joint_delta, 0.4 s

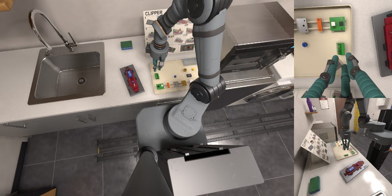R joints 46 -72 25 121 -11 39 -23, 451 25 111, 0 -1 -100, -64 77 -1, 23. Torso joints 870. Base. Camera -4 161 768, 36 -5 -93, -15 -99 0

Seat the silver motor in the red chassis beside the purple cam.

R373453515458494535219477 B500500500
